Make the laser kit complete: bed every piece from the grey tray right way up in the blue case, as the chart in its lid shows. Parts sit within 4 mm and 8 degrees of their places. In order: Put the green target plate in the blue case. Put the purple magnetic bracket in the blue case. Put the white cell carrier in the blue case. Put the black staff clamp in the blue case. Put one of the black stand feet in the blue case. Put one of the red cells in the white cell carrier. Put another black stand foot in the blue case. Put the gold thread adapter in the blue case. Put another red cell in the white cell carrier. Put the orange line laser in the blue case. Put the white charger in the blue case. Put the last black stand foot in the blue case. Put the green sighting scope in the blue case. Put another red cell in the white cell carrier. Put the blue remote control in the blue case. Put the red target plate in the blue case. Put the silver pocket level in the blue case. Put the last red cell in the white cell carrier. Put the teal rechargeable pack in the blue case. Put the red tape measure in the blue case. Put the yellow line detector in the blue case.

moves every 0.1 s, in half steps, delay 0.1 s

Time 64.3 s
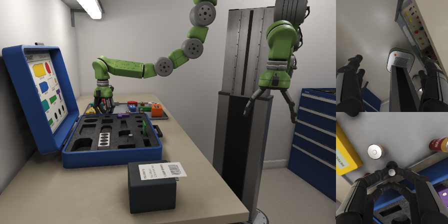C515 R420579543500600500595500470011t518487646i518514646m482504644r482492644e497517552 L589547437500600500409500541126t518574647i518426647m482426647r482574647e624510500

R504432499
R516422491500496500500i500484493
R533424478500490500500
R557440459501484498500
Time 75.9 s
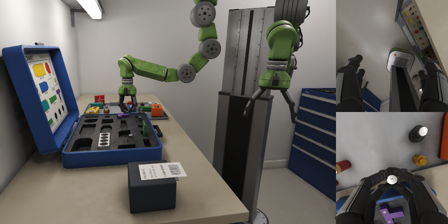C515 R450578551500600500600500495000t519495647i518506647m482505646r482494646e526525557 L589547437500600500409500541126t518574647i518426647m482426647r482574647e624510500

R502482501
R502464501
R503442499
R502426490500498500500m500486493
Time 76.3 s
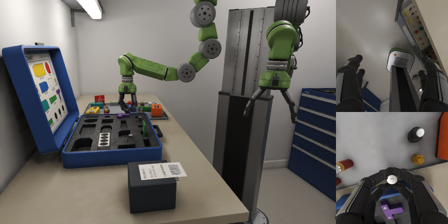C515 R450573551500600500600500495000t519495647i518507647m482505647r482494646e526523556 L589547437500600500409500541126t518574647i518426647m482426647r482574647e624510500

R502422475500494500500
R499430451500488500500
R497450420500482500500
R496472394500476500500
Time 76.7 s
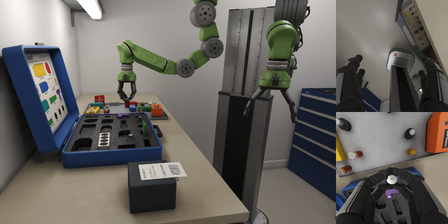C515 R450557543499600500600501502000t519495647i518507647m482505646r482494646e522516554 L589547437500600500409500541126t518574647i518426647m482426647r482574647e624510500

R496488375501470498500
R495496366498468499500
R496498365498468499500
R495498366498468499500
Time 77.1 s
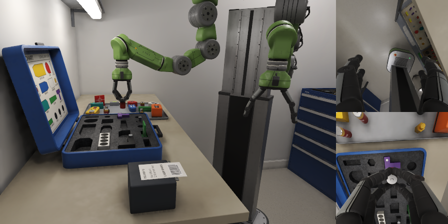C515 R448555515500600501597500524000t519495647i518507647m482505646r482494646e514514543 L589547437500600500409500541126t518574647i518426647m482426647r482574647e624510500

R495496366497468501500
R496496365497468501500
R496498365497468501500
R496498369497468503500
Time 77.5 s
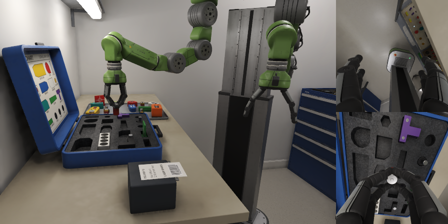C515 R447555485501600502588498547000t519495647i518507647m482505646r482494646e505509527 L589547437500600500409500541126t518574647i518426647m482426647r482574647e624510501

R495500373495470502500
R496506388496474501500
R497512414497480501500
R499514444497486503500
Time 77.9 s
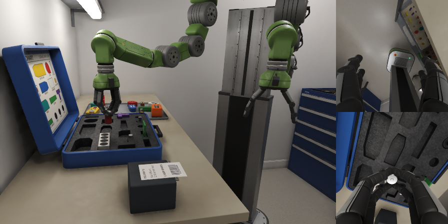C515 R446557459501600502576498565000t519495647i518507647m482505646r482494646e499500512 L589547437500600500409500541126t518574647i518426647m482426647r482574647e624510501

R499514472
R501510492496498501500
R502504501
R499500502
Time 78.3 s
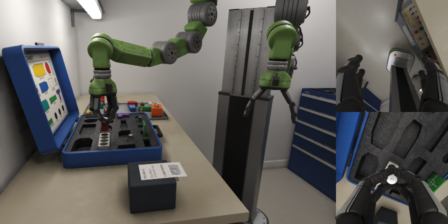C515 R445560453501600500573499568000t519495647i518507647m482505646r482494646e498499509 L589547437500600500409500541126t518574647i518426647m482426647r482574647e624510501

R499500502499500502500
hold
hold
R501496503
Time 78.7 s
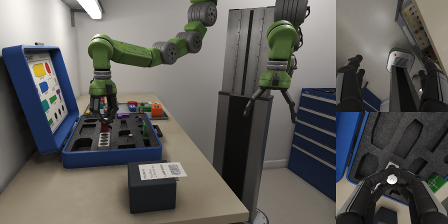C515 R445560453500600500573500568000t519495647i518507647m482505646r482494646e498500510 L589547437500600500409500541126t518574647i518426647m482426647r482574647e624510501

R501498504
R498504506
R496508505
R499508502
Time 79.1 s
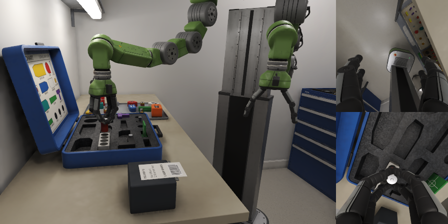C515 R445561454500600500573500568000t519495647i518507647m482505646r482494646e498500510 L589547437500600500409500541126t518574647i518426647m482426647r482574647e624510501

R502506501
R502504501
R501502503
hold
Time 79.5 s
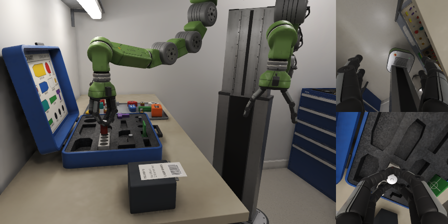C515 R444562453500600500573500568000t519495647i518507647m482505646r482494646e498500510 L589547437500600500409500541126t518574647i518426647m482426647r482574647e624510501

hold
hold
R504498501
R506500502
R503504503
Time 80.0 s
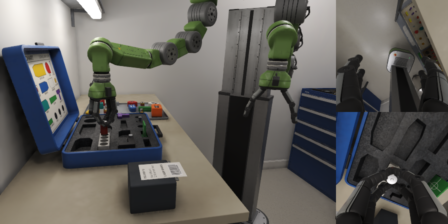C515 R445563454500600500573500568000t519495647i518507647m482505646r482494646e498500510 L589547437500600500409500541126t518574647i518426647m482426647r482574647e624510501

R503506503
R501508503
R502508501
R502508501
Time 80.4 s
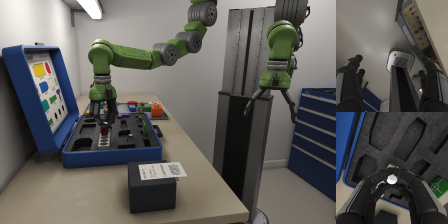C515 R445565454500600500573500568000t519495647i518507647m482505646r482494646e498501510 L589547437500600500409500541126t518574647i518426647m482426647r482574647e624510501

R503510503
R503510503
R501508503
R502508501
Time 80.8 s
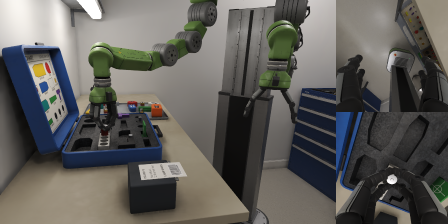C515 R445567454500600500573500568000t519495647i518507647m482505646r482494646e498502510 L589547437500600500409500541126t518574647i518426647m482426647r482574647e624510501

R501510503
R501510503
R502508501
R504506501
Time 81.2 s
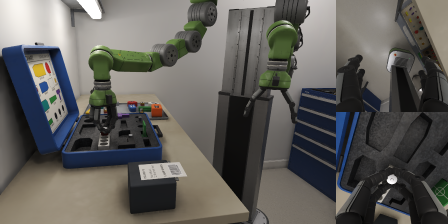C515 R445570454500600500573500568000t519495647i518507647m482505646r482494646e498502510 L589547437500600500409500541126t518574647i518426647m482426647r482574647e624510501

hold
hold
hold
R501502503t500508496i500488494m500489494r500511495
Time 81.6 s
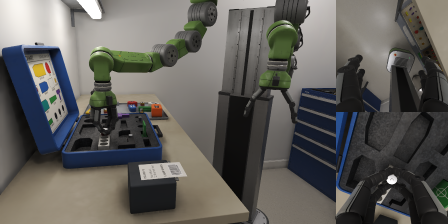C515 R445570454500600500573500568000t519495647i518507647m482505646r482494646e498502510 L589547437500600500409500541126t518574647i518426647m482426647r482574647e624510501

R501504503t500498498i500498497m500500498r500501498
R501500503t499487500i500510499m500512500r500489500
Rt499484500i500514500m500516500r500485500
R502494501t500486501i500514501m500514501r500486501
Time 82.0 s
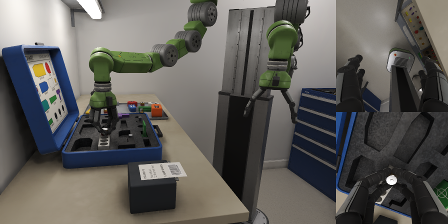C515 R445571454500600500573500568012t518485646i518513646m482513646r482487646e498502510 L589547437500600500409500541126t518574647i518426647m482426647r482574647e624510501

R502490501t500494500r500492501
R501484503
R502476505i500501500
R500462513500502500500
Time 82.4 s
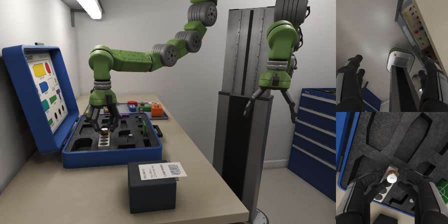C515 R445568454500600500573500568026t518479647i518521646m482521646r482479647e498502510 L589547437500600500409500541126t518574647i518426647m482426647r482574647e624510501

R495454526500504500500
R489456549500510500500
R484466575500514500500
R476482602501518498500
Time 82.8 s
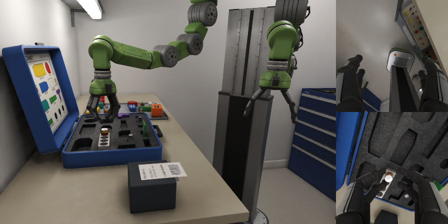C515 R442559464499600499577501563026t518479646i518521646m482521646r482479647e499504517 L589547437500600500409500541126t518574647i518426647m482426647r482574647e624510501

R470498619501522498500
R467506628503524499500
R468508629503524499500
R468508629503522499500
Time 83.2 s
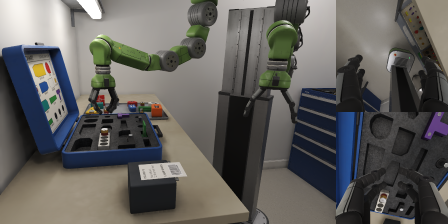C515 R435559491500600499587501549026t518479646i518521646m482521646r482479647e500510531 L589547437500600500409500541126t518574647i518426647m482426647r482574647e624510501

R468510629503522499500
R468510629502524501500
R469508627502524501500
R469508627502524501500
